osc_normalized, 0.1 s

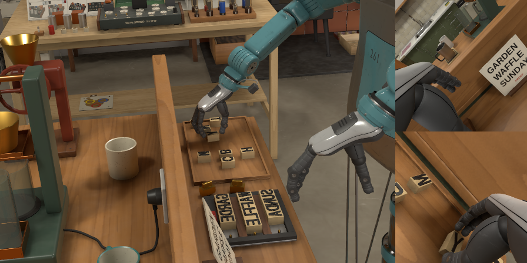R 377 -464 36, -1 0 -100, 100 -3 -1, 41, tips 15 19 125, 21 74 126, 4 75 126. L 416 340 312, 0 0 -100, -97 26 0, 96, tips 15 12 123, 21 -106 124, 4 -106 125. Base. Camera 834 1122 853, -23 -87 -44, -96 28 -5

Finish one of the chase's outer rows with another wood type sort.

[0.000, 0.000, -0.003, 0.000, 0.000, 0.000, 0.14, 0.000, 0.000, 0.000, 0.000, 0.000, 0.000, 0.000, 0.000, 0.000, 0.000, 0.000, 0.000, 0.000, 0.000, 0.000, -1.00, 0.000, 0.000, 0.000, 0.000, 0.000, 0.000, 0.000, 0.000, 0.000, 0.000, 0.000, 0.000]
